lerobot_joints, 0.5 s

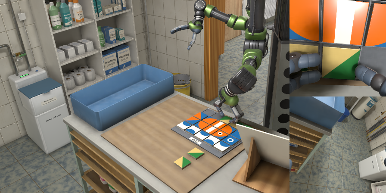R joints 17 -17 128 44 -111 0, 445 -162 196, 73 46 -50, 68 -45 58, 126, tips 0 -75 146, 12 74 147, -12 74 147. L joints 76 -14 109 39 -112 71, 208 455 25, 2 -1 -100, 73 -68 2, 41, tips 0 30 129, 12 -29 130, -12 -28 130. Torso joints 784. Base. Camera 306 1659 815, 19 -86 -48, -98 -16 -10
{"right_j1.pos": 17.1, "right_j2.pos": -16.5, "right_j3.pos": 128.5, "right_j4.pos": 44.1, "right_j5.pos": -110.6, "right_j6.pos": -0.1, "right_grip.pos": 100, "right_thumb_x.pos": 0.0, "right_thumb_y.pos": -74.9, "right_thumb_z.pos": 145.6, "right_index_x.pos": 11.5, "right_index_y.pos": 73.8, "right_index_z.pos": 146.7, "right_middle_x.pos": -11.5, "right_middle_y.pos": 73.8, "right_middle_z.pos": 146.7, "left_j1.pos": 75.8, "left_j2.pos": -13.5, "left_j3.pos": 108.9, "left_j4.pos": 38.8, "left_j5.pos": -112.5, "left_j6.pos": 71.2, "left_grip.pos": 33, "left_thumb_x.pos": 0.0, "left_thumb_y.pos": 30.1, "left_thumb_z.pos": 129.5, "left_index_x.pos": 11.5, "left_index_y.pos": -28.5, "left_index_z.pos": 130.3, "left_middle_x.pos": -11.5, "left_middle_y.pos": -28.4, "left_middle_z.pos": 130.3, "t1.pos": 784.1, "forward.pos": 0.0, "left.pos": 0.0, "turn_left.pos": 0.0}

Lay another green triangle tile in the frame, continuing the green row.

{"right_j1.pos": 17.1, "right_j2.pos": -16.5, "right_j3.pos": 128.5, "right_j4.pos": 44.0, "right_j5.pos": -110.6, "right_j6.pos": -0.1, "right_grip.pos": 100, "right_thumb_x.pos": 0.0, "right_thumb_y.pos": -74.8, "right_thumb_z.pos": 145.6, "right_index_x.pos": 11.5, "right_index_y.pos": 73.6, "right_index_z.pos": 146.8, "right_middle_x.pos": -11.5, "right_middle_y.pos": 73.6, "right_middle_z.pos": 146.8, "left_j1.pos": 74.3, "left_j2.pos": -16.2, "left_j3.pos": 117.4, "left_j4.pos": 35.2, "left_j5.pos": -109.8, "left_j6.pos": 51.3, "left_grip.pos": 49, "left_thumb_x.pos": 0.0, "left_thumb_y.pos": 39.6, "left_thumb_z.pos": 138.4, "left_index_x.pos": 11.5, "left_index_y.pos": -39.1, "left_index_z.pos": 139.3, "left_middle_x.pos": -11.5, "left_middle_y.pos": -39.1, "left_middle_z.pos": 139.3, "t1.pos": 784.1, "forward.pos": 0.0, "left.pos": 0.0, "turn_left.pos": 0.0}
